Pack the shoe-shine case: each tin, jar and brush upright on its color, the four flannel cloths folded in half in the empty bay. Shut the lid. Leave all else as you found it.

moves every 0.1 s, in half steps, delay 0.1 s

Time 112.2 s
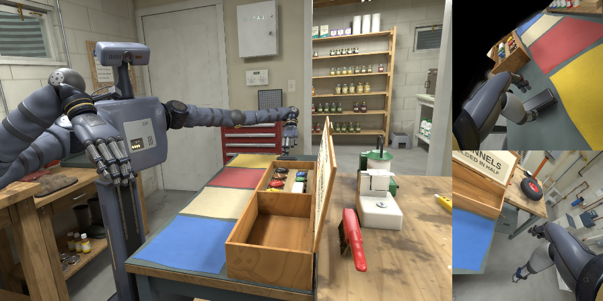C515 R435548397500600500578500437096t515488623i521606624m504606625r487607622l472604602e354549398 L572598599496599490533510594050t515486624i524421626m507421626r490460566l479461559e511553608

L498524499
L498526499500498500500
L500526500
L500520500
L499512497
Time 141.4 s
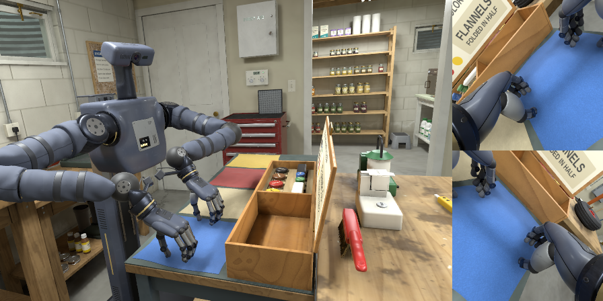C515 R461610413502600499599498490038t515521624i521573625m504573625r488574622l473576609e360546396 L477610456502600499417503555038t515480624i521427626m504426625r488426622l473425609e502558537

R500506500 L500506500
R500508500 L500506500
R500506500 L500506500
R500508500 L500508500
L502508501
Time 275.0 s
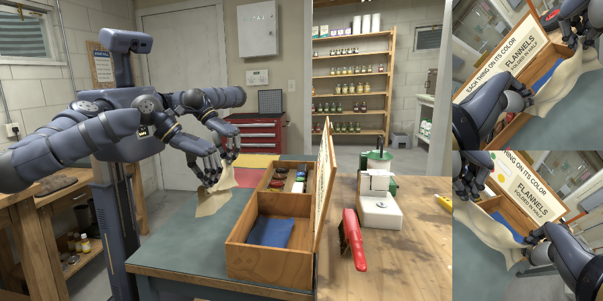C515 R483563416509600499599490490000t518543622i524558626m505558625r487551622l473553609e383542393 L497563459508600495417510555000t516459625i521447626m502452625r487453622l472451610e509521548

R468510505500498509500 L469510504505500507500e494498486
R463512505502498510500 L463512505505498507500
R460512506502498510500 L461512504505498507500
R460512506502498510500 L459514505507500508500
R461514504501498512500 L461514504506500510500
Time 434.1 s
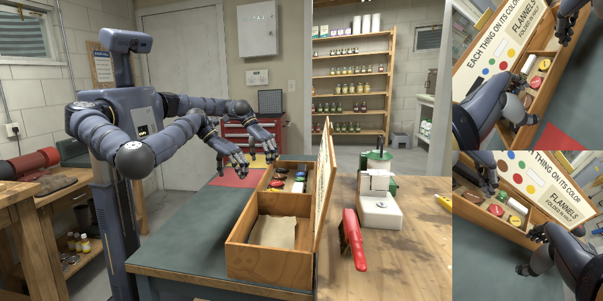C515 R500580480505600497590494456069t515505624i521588625m504589625r487590622l473591608e444545418 L530580515504600497442505581069t515495624i521411626m504411625r487411622l472409609e503539616

R488504564503508504500e549458544 L500502555501508503500
R490502556501508503500e543462543 L501502548501506503500
R491502547501506503500e534470539 L501502541501506503500
R493502535e523476528 L500502530
R495500522502502501500e515482519 L499500518502502501500
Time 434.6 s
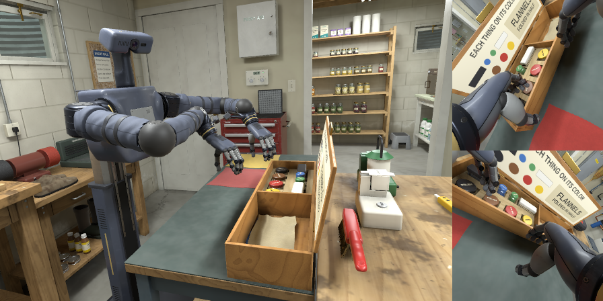C515 R498581494502600498587497451069t515505624i521588625m504589625r487590622l473591608e455535429 L530581528502600498447503585069t515495624i521411626m504411625r487411622l472409609e496537627

R497500510 L500500509
hold
R500500500
hold
B500500501
B500500509
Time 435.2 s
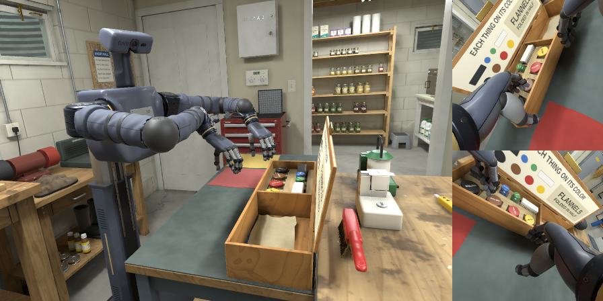C515 R497581496502600498587497450069t515505624i521588625m504589625r487590622l473591608e456535430 L530581529502600498447502585069t515495624i521411626m504411625r487411622l472409609e496536628

B500500523
B500500539
R500500504 L500500504 B500500552
L499500506 B500500562
R501498503 B500500567
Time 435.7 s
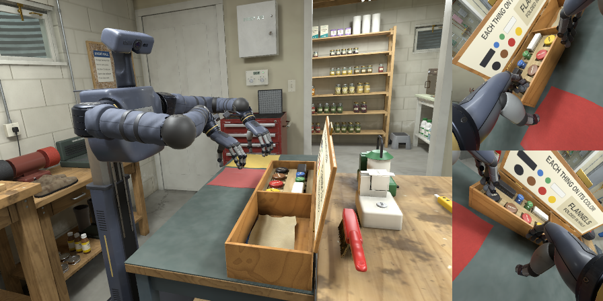C515 R502581513502600499593498465069t515505624i521588625m504589625r487590622l473591608e471535442 L529581551502600499434502575069t515495624i521411626m504411625r487411622l472409609e479536643

B500500568
B500500565
R498500499 B500500558
B500500547
B500500533
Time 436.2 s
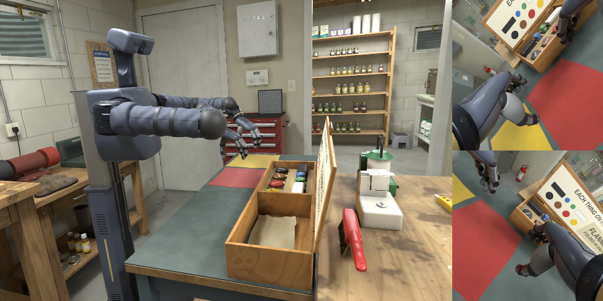C515 R503581539503600499599497487069t515505624i521588625m504589625r487590622l473591608e490534462 L521581582502600499419502558069t515495624i521411626m504411625r487411622l472409609e451536660

B500500517
R501500494500500500500 L503500495
hold
hold
R499500502
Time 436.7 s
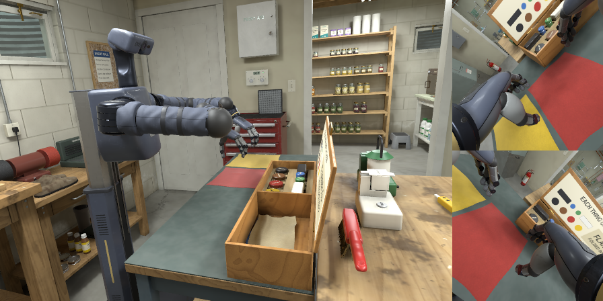C515 R503581541503600499599497490069t515505624i521588625m504589625r487590622l473591608e492534465 L519581585502600499417502556069t515495624i521411626m504411625r487411622l472409609e448536662

hold
hold
hold
R501504498 L501504498
R500510500e501492498 L500510500
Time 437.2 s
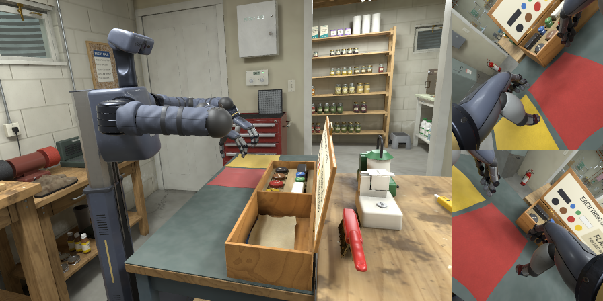C515 R503581542503600499599497490069t515505624i521588625m504589625r487590622l473591608e492534465 L519581585502600499417502556069t515495624i521411626m504411625r487411622l472409609e448536662

R500518500e501488503 L500520500
R500524500e501490503 L500526500
R500530500 L498532499
R501534498 L499536497
R501538498 L499540497
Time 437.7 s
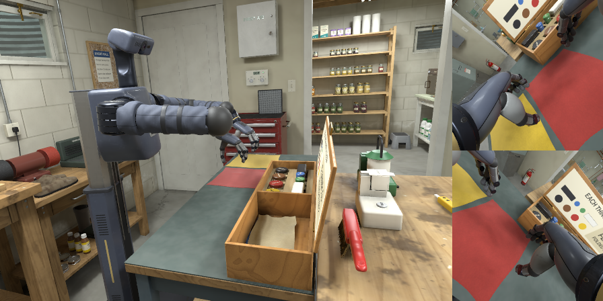C515 R503589542503600499599497490069t515505624i521588625m504589625r487590622l473591608e492534465 L519589585502600499417502556069t515495624i521411626m504411625r487411622l472409609e448539661

R501538498 L501538498
R500538500 L500538500
R500538500 L501538498
R500538500 L501540498
R501538498500502500500 L500538500
